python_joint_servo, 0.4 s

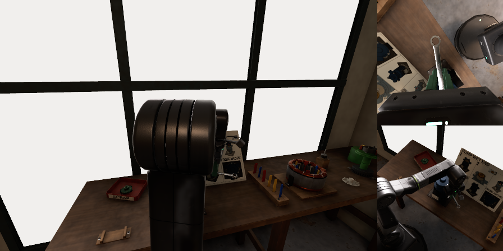R joints 14 16 78 0 86 101, 460 -171 976, 1 -1 -100, -90 43 -1, 13. Torso joints 264. Base. Camera -74 -10 1350, 95 -9 -30, -10 -100 0
arm.servo_j([0.251, 0.273, 1.357, -0.004, 1.496, 1.761])
arm.gripper.move(0.013)
torso.move(0.264)
base.move(0.000, 0.000, 0.000)

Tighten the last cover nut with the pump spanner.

arm.servo_j([0.231, 0.217, 1.420, -0.001, 1.502, 2.116])
arm.gripper.move(0.000)
